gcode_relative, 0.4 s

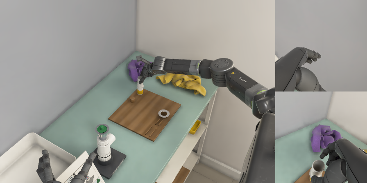R 667 -536 116, 39 15 -91, 36 -93 -1, 30, tips 15 16 124, 15 77 125, 6 44 75, -10 40 66, -21 39 60. L 484 278 521, 42 -89 17, -90 -43 -1, 96, tips 15 12 123, 21 -106 124, 4 -106 125, -13 -107 122, -28 -104 102. Base. Camera 139 614 1142, 32 -68 -66, -90 -44 2

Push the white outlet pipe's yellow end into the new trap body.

T1 G91 G1 X0.2 Y0.1 Z-0.3 A0.0 B0.0 C0.0 S24.8
T1 M100 (thumb) -0.1 5.3 0.0
T1 M100 (index) 0.0 -4.4 0.0
